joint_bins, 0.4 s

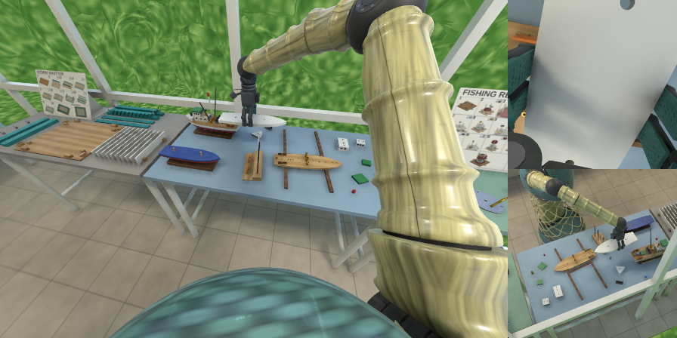R joints 127 12 32 73 -37 -66 -42, 905 -120 982, 0 -1 -100, 95 -32 0, 97. Torso joints 557. Base. Camera 131 -14 1408, 70 -12 -71, -16 -99 0

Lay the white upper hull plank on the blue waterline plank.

127 105 133 130 137 135 149 199 128 128 128 128
